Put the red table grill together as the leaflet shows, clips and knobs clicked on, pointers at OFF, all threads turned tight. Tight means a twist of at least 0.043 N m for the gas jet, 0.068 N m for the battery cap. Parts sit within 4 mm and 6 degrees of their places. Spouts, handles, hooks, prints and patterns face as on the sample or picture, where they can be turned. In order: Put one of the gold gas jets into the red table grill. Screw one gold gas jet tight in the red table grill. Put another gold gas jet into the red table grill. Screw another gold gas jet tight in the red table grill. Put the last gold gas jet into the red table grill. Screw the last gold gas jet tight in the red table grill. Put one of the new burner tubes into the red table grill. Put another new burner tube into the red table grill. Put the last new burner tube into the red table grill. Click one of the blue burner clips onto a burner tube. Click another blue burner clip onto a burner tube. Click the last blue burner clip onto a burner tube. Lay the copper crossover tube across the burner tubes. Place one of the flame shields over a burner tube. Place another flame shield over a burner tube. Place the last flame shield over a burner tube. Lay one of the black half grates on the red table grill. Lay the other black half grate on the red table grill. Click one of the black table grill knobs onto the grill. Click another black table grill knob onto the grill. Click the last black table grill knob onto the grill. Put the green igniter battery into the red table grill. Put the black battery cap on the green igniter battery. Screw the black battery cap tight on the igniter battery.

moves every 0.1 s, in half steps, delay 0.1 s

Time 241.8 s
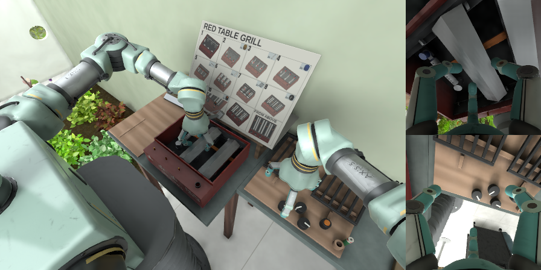C550 R553643314500600500560500420127t500428646i562536646m438536647e559566246 L486650369499600502573502431054t500544645i525483640m475483640e426573400

L496504499
L496502499
hold
L497498499
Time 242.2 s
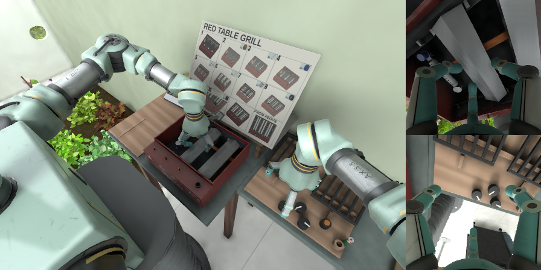C550 R553643314500600500560500420127t500428646i562536646m438536647e559566246 L485651369499600502573502431054t500544645i525483640m475483640e426573400

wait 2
Lt500491499i499504499m502504499
Lt500499500i500501500m500501500
Lt500501501i501499502m499499502
Lt500503501i502499504m498499504
Lt500503501i503498506m496498506
Lt500503500i503499504
hold
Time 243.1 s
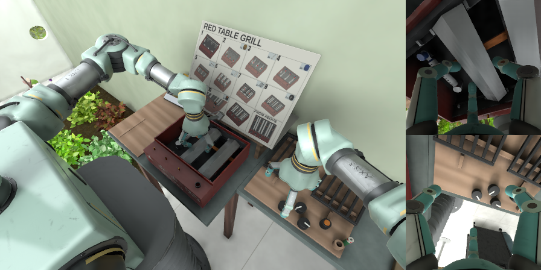C550 R553643314500600500560500420127t500428646i562536646m438536647e559566246 L485651369499600502573502431063t500549647i528480646m471481646e426574400

Lt500499500i506498501m495498501
Lt500498500i508497500m492497500
Lt500497500i509497500m492497500
Lm494498500
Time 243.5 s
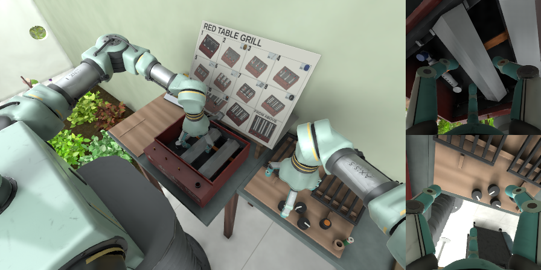C550 R553643314500600500560500420127t500428646i562536646m438536647e559566246 L485651369499600502573502431072t500547647i537478646m463478646e426574400

Lt500499500
L499496498i502499500m498499500
hold
L499494498
L499494498m499500500
